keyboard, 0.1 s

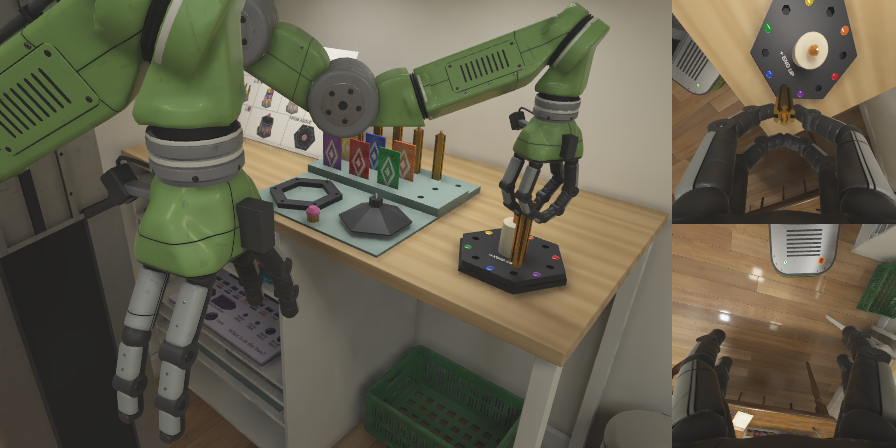R -88 276 319, 0 100 0, 45 0 89, 126, tips 18 -74 147, 18 74 147, -18 74 147, -18 -74 147. L 310 353 723, 0 100 0, 96 0 29, 13, tips 18 14 145, 18 -15 145, -18 -5 141, -18 5 141. Base. Camera 501, 0 46 89, 100 -1 0

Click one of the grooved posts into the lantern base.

L> f2 s1 x13
